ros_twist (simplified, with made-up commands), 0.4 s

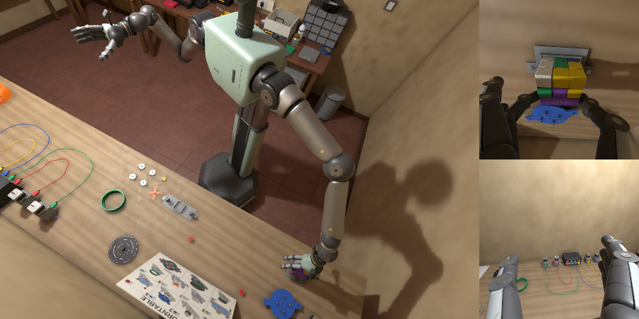R 512 -395 577, 98 19 -7, 20 -97 14, 126, tips 0 -75 145, 23 74 147, 0 74 147, -23 74 147. L 271 814 67, 30 12 -95, -37 93 0, 56, tips 0 38 145, 23 -89 139, 0 -36 147, -23 -89 139. Base. Camera 623 587 1153, -40 -33 -86, -77 63 12

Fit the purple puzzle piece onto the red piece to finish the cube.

right_twist: {linear: {x: 0.000, y: 0.000, z: 0.000}, angular: {x: 0.00, y: 0.00, z: 0.00}}
right_gripper: {position: 0.126}
right_thumb: {thumb_x: 0.000, thumb_y: 0.000, thumb_z: 0.000}
right_index: {index_x: 0.000, index_y: 0.000, index_z: 0.000}
right_middle: {middle_x: 0.000, middle_y: 0.000, middle_z: 0.000}
right_ring: {ring_x: 0.000, ring_y: 0.000, ring_z: 0.000}
left_twist: {linear: {x: 0.000, y: 0.000, z: 0.000}, angular: {x: 0.00, y: 0.00, z: 0.00}}
left_gripper: {position: 0.059}
left_thumb: {thumb_x: 0.000, thumb_y: 0.011, thumb_z: 0.000}
left_index: {index_x: 0.000, index_y: 0.000, index_z: 0.000}
left_middle: {middle_x: 0.000, middle_y: -0.014, middle_z: 0.001}
left_ring: {ring_x: 0.000, ring_y: -0.002, ring_z: -0.003}
cmd_vel: {linear: {x: 0.000, y: 0.000}, angular: {z: 0.000}}
